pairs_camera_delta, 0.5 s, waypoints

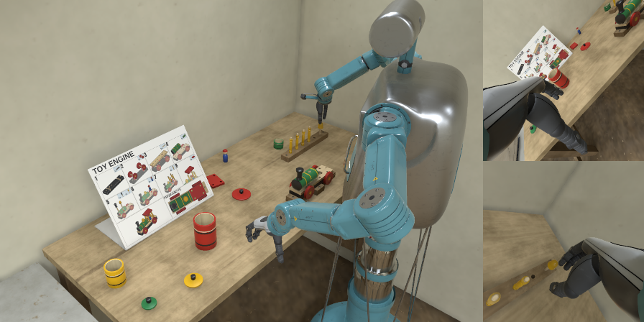R 362 -193 2119, 1 85 53, 30 -50 81, 38, tips 15 20 124, 22 73 125, 4 73 125. L 71 248 1333, 0 85 53, 63 41 -66, 96, tips 15 12 123, 21 -106 124, 4 -106 125. Base. Camera 1092, -1 -85 -53

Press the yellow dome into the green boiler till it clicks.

R: position x=+11 y=-11 z=+50 rotation rx=+0.4 ry=+0.0 rz=+0.0 grip=+1 thumb thumb_x=+0 thumb_y=+0 thumb_z=+0 index index_x=+0 index_y=+0 index_z=+0 middle middle_x=+0 middle_y=+0 middle_z=+0 | L: position x=-1 y=+0 z=+0 rotation rx=-0.1 ry=-0.4 rz=-0.3 | base forward=+0 left=+0 turn_left=+0.0
